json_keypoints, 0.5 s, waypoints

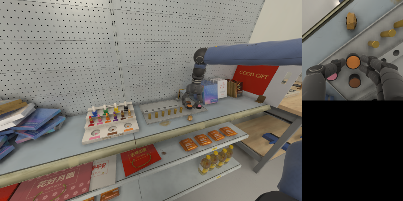R 687 -532 50, 3 3 -100, 63 78 4, 37, tips 0 -30 176, 15 30 178, -15 29 178. Base. Head -18 28. Camera 141 -36 451, 84 -27 -47, -31 -95 0
{"arm": {"points": [683.8, -535.3, 170.1, 669.3, -553.8, 49.0, 705.2, -509.4, 51.4], "thumb": [0.0, -30.1, 176.2], "index": [15.2, 30.1, 177.8], "middle": [-15.2, 29.1, 177.7]}, "base": [0.0, 0.0, 0.000], "head": [-0.316, 0.487]}

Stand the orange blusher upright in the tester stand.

{"arm": {"points": [683.7, -533.0, 179.4, 673.8, -545.6, 58.6, 700.1, -512.6, 60.4], "thumb": [0.0, -21.2, 173.9], "index": [15.2, 22.2, 175.7], "middle": [-15.2, 23.5, 176.4]}, "base": [0.0, 0.2, 0.000]}
